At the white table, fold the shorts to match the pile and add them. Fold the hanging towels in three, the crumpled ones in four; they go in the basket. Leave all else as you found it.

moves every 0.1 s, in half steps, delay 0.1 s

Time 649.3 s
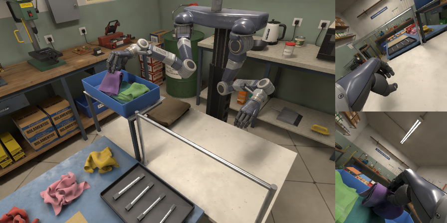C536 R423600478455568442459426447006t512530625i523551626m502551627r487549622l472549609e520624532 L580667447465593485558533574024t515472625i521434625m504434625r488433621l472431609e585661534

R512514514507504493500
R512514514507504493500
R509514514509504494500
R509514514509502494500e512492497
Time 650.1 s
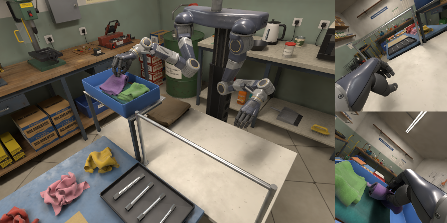C536 R428607483460579453449438440006t512530625i523551626m502551627r487548622l472549609e525623531 L580667447465593485558533574024t515472625i521434625m504434625r488433621l472431609e585660534

R506512509506504495500
R503508507505502496500
R502504504
Rt506533488
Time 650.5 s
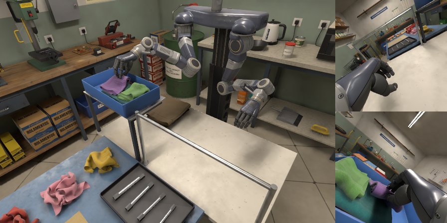C536 R429610484462582457445443439006t512529625i523550626m502550627r487548622l472549609e526622531 L580667447465593485558533574024t515472625i521434625m504434625r488433621l472431609e585660534

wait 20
R503500507501502498500
R504500508502502497500
R506500509502502497500
R506502512505502496500
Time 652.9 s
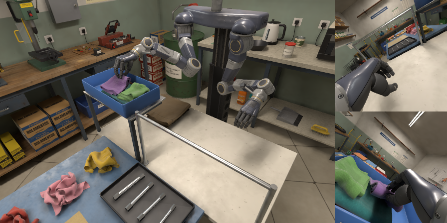C536 R430610485462583458444444439006t512529625i523550626m502550627r487548622l472549609e527622531 L580667447465593485558533574024t515472625i521434625m504434625r488433621l472431609e585661534

R508504513506502495500
R508504513506502495500
R507502515506502495500
R507502515507502493500
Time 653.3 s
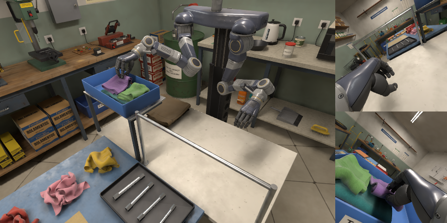C536 R431611487464585462442448437006t512529625i522550626m502550627r487548622l472549609e528621531 L580667447465593485558533574024t515472625i521434625m504434625r488433621l472431609e585661534

R506504512506502492500
R506504512505502494500
R505502511506502495500
R504500508
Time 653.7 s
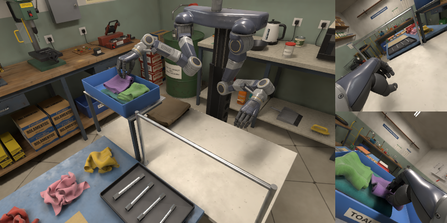C536 R433612489468589467439454436006t512529625i522550626m502550627r487548622l472549609e528620530 L580667447465593485558533574024t515472625i521434625m504434625r488433621l472431609e585661534

hold
R502500504501500498500
hold
hold
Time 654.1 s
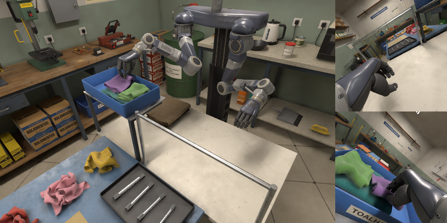C536 R433613490469590469438456435006t512529625i522550626m502550627r487548622l472549609e528619530 L580667447465593485558533574024t515472625i521434625m504434625r488433621l472431609e585661534

R497494500496500502500
R497488498495500504500
R495484496494500505500e500496497
R493478493491498509500e500496497
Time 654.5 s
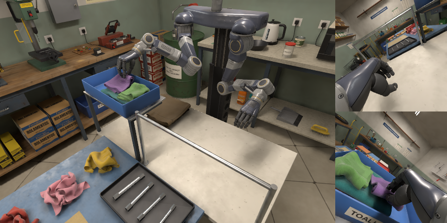C536 R433612490468589467438454436006t512529625i522550626m502550627r487548622l472549609e527619530 L580667447465593485558533574024t515472625i521434625m504434625r488433621l472431609e585661534

R493476490490498510500e497500500
R490476490490498510500e494502501
R490476490489498509500e493502500
R491476489489498509500e493502500
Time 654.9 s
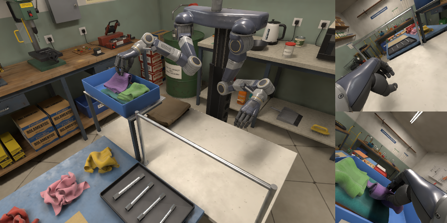C536 R431607487463584461443446438006t512529625i522550626m502550627r487548622l472549609e527619529 L580667447465593485558534574024t515472625i521434625m504434625r488433621l472431609e585661534

R491476489489498509500e493500500
R491476489491498509500
R491474489491498509500
R492472487490498507500
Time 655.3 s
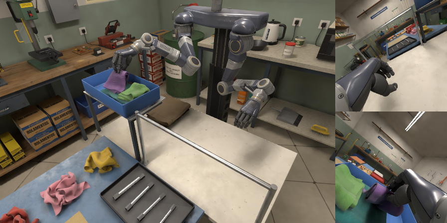C536 R428602483459579454447438442006t512530625i523551626m502551627r487548622l472549609e526619529 L580667447465593485558534574024t515472625i521434625m504434625r488433621l472431609e585661534

R491474486490498507500
R491474486491496509500
R491474486493496507500
R491474486491498506500
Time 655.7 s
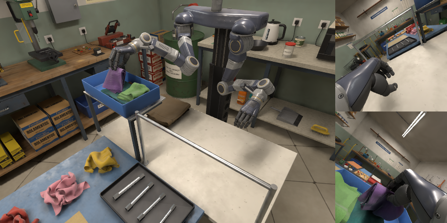C536 R426596479455573448453432444006t512530625i523551626m502551627r487548622l472549609e523618529 L580667447465593485558534574024t515472625i521434625m504434625r488433621l472431609e585661534

R492478484491498506500
R489482485491498506500
R488486482493496507500
R488490482491496509500
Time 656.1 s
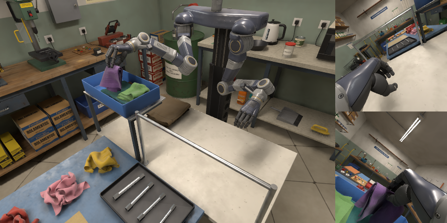C536 R424591475453568443456427448006t512530625i523551626m502551628r487549622l472549609e520617528 L580667447465593485558534574024t515472625i521434625m504434625r488433621l472431609e585661534

R487494481491496506500e490502500
R486494478491496506500
R485492477491496506500
R485496477493496507500
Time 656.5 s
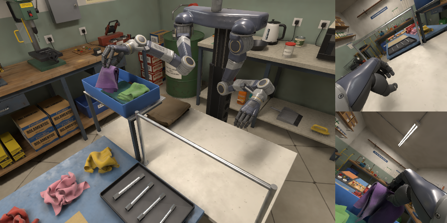C536 R421589470452562438462422451006t512531625i523552626m502551628r487549622l472549609e517618528 L580667447465593485558533574024t515472625i521434625m504434625r488433621l472431609e585661534

R486500478493496507500
R487504481492496504500
R493512490493496503500
R499520502
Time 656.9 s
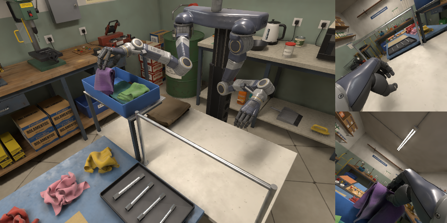C536 R417589464452557434467418454006t512531625i523552626m502551628r487549622l472549609e513619529 L580667447465593485558533574024t515472625i521434625m504434625r488433621l472431609e585661534

R509520511499498502500
R518514520
R518510526501502498500
R516508529502504497500e522504501
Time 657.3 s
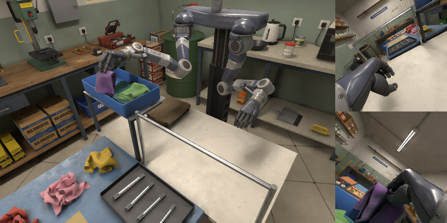C536 R418593465452556432468417454006t512531625i523552626m502551628r487549622l472549609e514624532 L580667447465593485558533574024t515472625i521434625m504434625r488433621l472431609e585661534

R510508530504504498500
R508508530505506496500
R505510531506506495500
R505510531507506493500
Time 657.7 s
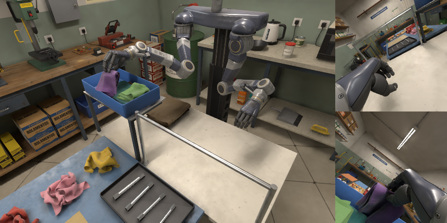C536 R421596471451559436464419453006t512531625i523552626m502551628r487549622l472549609e518625532 L580667447465593485558533574024t515472625i521434625m504434625r488433621l472431609e585661534

R504512528507506493500
R505510524506504495500
R503510520505504496500
R502508514505502496500
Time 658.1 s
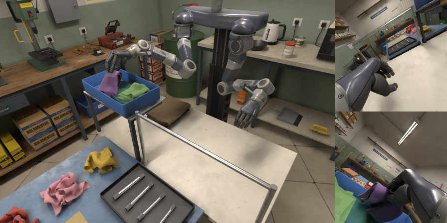C536 R422598477452565441459424450006t512530625i523552626m502551628r487548622l472549609e520625532 L580667447465593485558533574024t515472625i521434625m504434625r488433621l472431609e585661534

hold
hold
hold
hold
R499492502500502500500
